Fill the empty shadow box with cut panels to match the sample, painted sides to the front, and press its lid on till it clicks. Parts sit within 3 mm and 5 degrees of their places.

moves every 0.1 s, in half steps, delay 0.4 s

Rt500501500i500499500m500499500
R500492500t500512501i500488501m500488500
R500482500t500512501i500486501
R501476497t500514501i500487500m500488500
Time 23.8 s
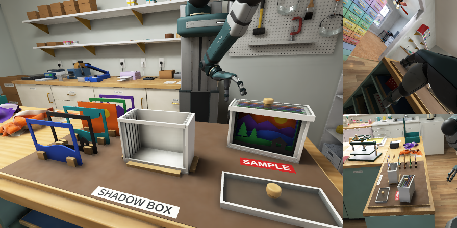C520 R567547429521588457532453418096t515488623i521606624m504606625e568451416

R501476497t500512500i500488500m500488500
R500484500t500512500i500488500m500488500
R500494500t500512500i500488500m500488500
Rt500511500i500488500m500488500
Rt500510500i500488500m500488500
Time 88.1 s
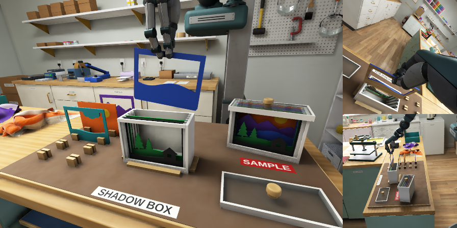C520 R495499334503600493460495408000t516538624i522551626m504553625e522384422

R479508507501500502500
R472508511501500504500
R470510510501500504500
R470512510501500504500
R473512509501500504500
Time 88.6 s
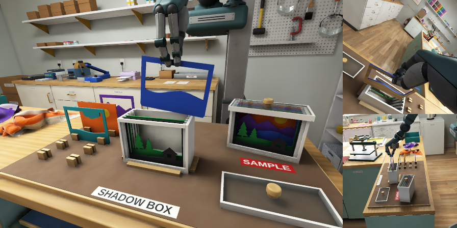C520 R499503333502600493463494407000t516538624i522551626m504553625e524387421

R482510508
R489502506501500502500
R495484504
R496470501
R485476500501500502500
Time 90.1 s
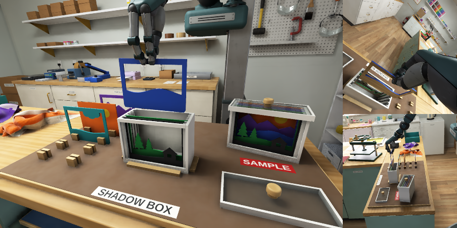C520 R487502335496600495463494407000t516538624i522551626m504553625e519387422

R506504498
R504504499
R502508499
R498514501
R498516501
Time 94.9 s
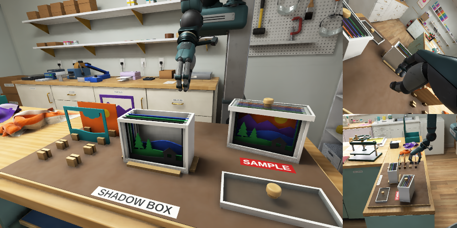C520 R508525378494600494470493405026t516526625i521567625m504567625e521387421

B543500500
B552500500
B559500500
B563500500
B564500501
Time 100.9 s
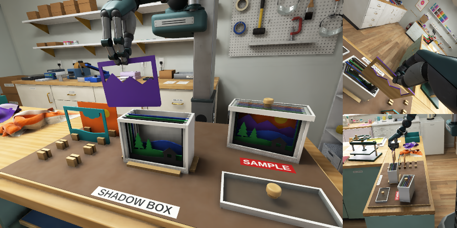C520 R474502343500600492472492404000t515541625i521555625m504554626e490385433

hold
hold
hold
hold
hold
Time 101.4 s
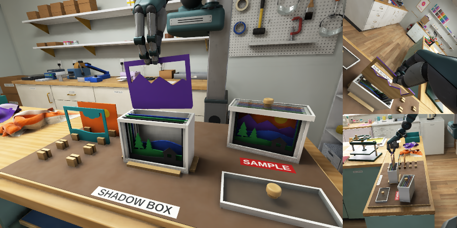C520 R489502338500600492472492404000t515541625i521555625m504554626e507385427

hold
hold
hold
hold
R501504504499498503500
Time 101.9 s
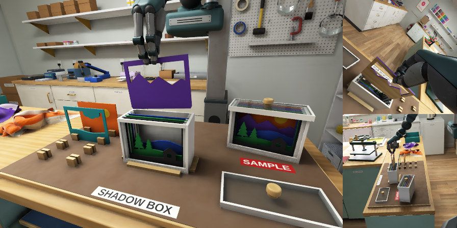C520 R488502338500600492472492404000t515541624i521555625m504554626e507385427

R502510506499494504500
R503516503
R501518502
R496514501
R492508502501500502500
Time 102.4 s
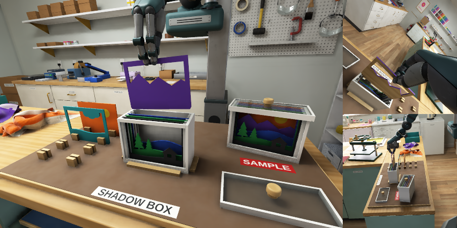C520 R488502339499600492474492404000t515541625i521555625m504554626e507385427

R494508502
R499510503
R503512501
R504512501
R504508499
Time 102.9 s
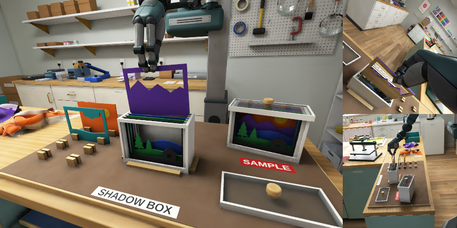C520 R487506339497600492475492403000t515541624i521555625m504554626e506387426

hold
hold
hold
R504514501499500498500
R508530499
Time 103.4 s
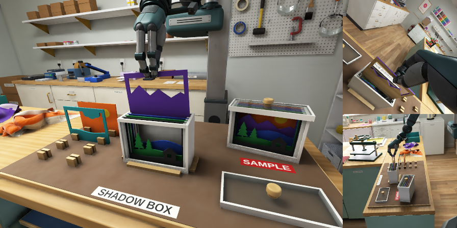C520 R488509339498600492475492403000t515541624i521555625m504554626e506389425

R508548498
R504560499
R500564500
R500560500
R501546502
R501528502
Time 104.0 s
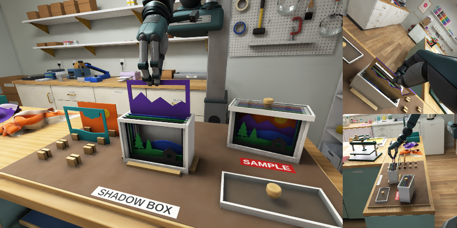C520 R489515339498600492475492403000t515541624i521555625m504554626e506394422

R501514502
hold
hold
hold
Rt500505499i500496499m500497499
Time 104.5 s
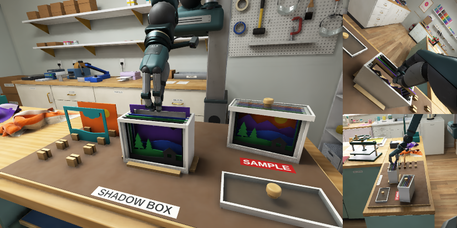C520 R489528339498600492475492403000t515541625i521555625m504554626e505404418

R500502500t501500500i500499500m500499500
Rt500498500i500502500m500502500
Rt500496500i500505500m500505500
R501496502t500490499i500511499m500511499
R501488502t500487500i500512500m500512500
R496480508t500490500i500507500m500508500
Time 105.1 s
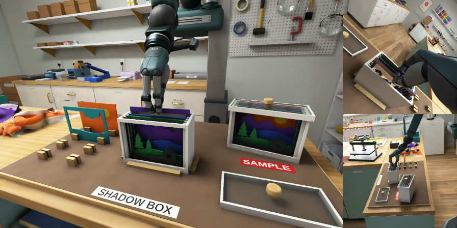C520 R489529339498600492475492403000t515540625i521555626m504554626e505405418

R491476518501500502500t500495500
R479482540501502502500
R468492563501506502500
R462500573503508501500
R462500571503506503500
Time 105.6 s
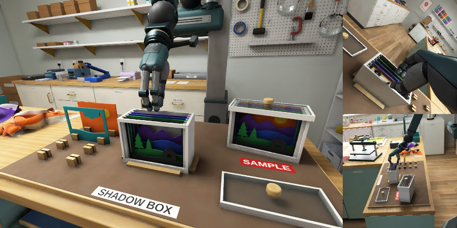C520 R489527339498600492475492403024t515528625i521567625m504567625e505403419

R468500557503504503500
R477500541
R486500523501502502500
R494500508
hold
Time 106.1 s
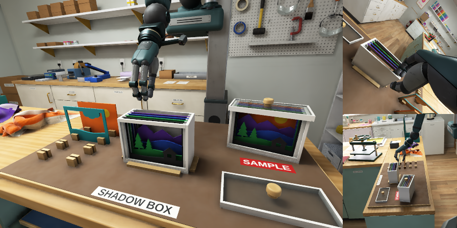C520 R481525355495600493471492405026t515526625i521567625m504567625e500395423

hold
B501500500
B508500500
B522500500
B537500500
B549500500
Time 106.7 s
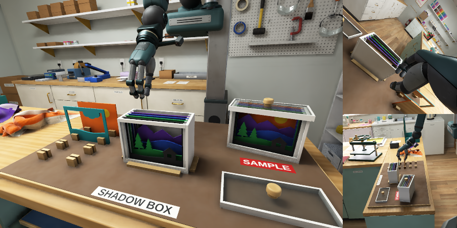C520 R478525360494600494470492405026t515526625i521567625m504567625e498394425

B556500500
B558500500
B555500500
B548500500
B536500500
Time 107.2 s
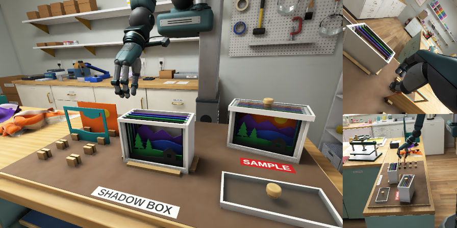C520 R467525363494600494470492405026t515526625i521567625m504567625e485394429

B522500500
hold
hold
hold
hold
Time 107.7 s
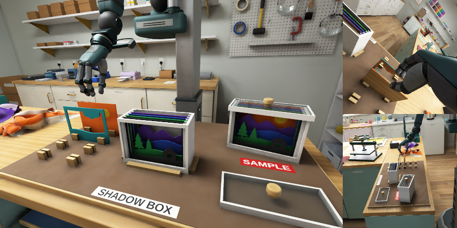C520 R438525373494600494470492405026t515526625i521567625m504567625e459394437

hold
R498522501t500507500i500495500m500495500
R500542500
R499546503500502500500t500506500i500495500m500495500
R496536501t500505500i500495500m500494500
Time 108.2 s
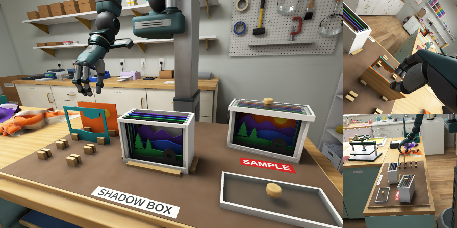C520 R437525373494600494470492405026t515526625i521567625m504567625e457394438

R497522503t500505500i500495500m500495500
Rt500505500i500495500m500494500
Rt500505500i500495500m500494500
Rt500505500i500495500m500494500
Rt500505500i500494500m500495500
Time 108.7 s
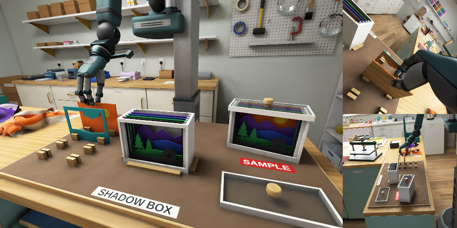C520 R436534373494600494469493405012t515534625i521561625m504561626e456401435

Rt500504499i500498499m500499499
Rt501508497i500497498m501498498
R500498500t501512495i500495497m501497497
R500482500
R500462500i500492497m500494497
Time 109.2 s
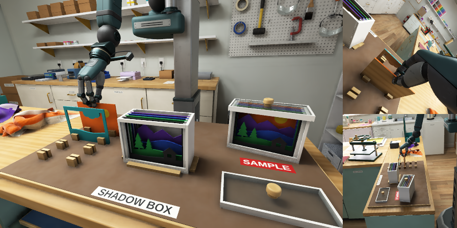C520 R436535374494600494469492405001t515539625i521555626m504554626e456402435

R500438500m500494498
R501418502
R500402500
R503398497500498500500
R514410477502496499500
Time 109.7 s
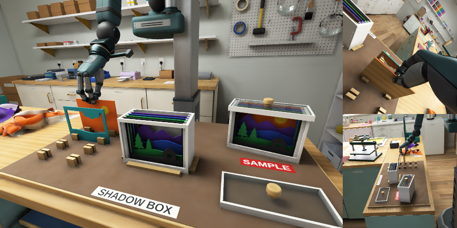C520 R436531373494600494469492405000t516541624i521554625m504554625e456399436

R528430455501496496500
R537460433498496494500
R543488425498496494500
R539500437498498494500
R528500455498500494500
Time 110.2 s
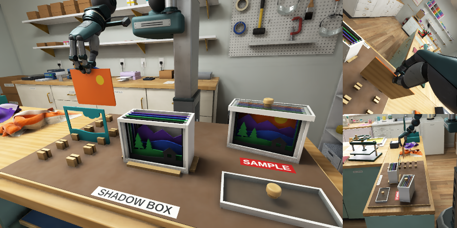C520 R437507372494600494470492405000t516540624i522553625m504553626e461380445

R516500478
R506498492
hold
hold
B499500500
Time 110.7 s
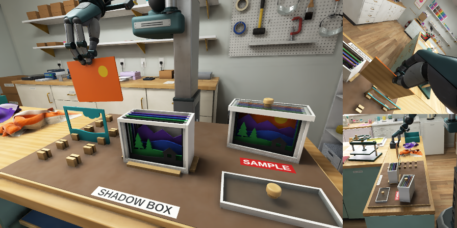C520 R446502356500600493472493404000t516540624i522553625m504553626e466383442

B492500500
B479500500
B464500500
B452500501
B444500501
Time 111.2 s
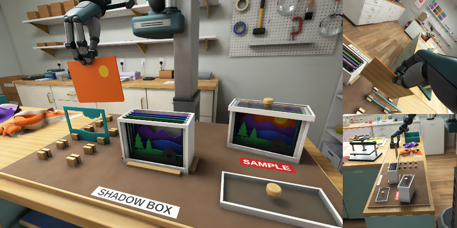C520 R447502354500600492472493404000t516540624i522553625m504553626e466383441

B441500500
B442500500
B446500500
B455500500
B467500500
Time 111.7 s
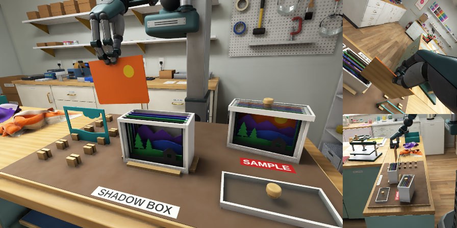C520 R464502349500600492472493404000t516540624i522553625m504553626e485383435

B483500500
hold
hold
hold
Rt502512496
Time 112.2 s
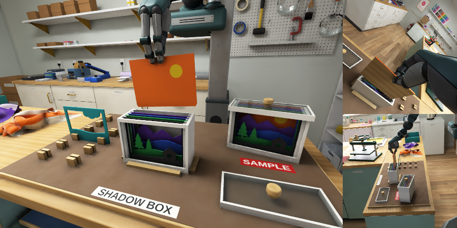C520 R492502340500600493472493404000t516540624i522553625m504553626e510383427

hold
hold
hold
hold
hold
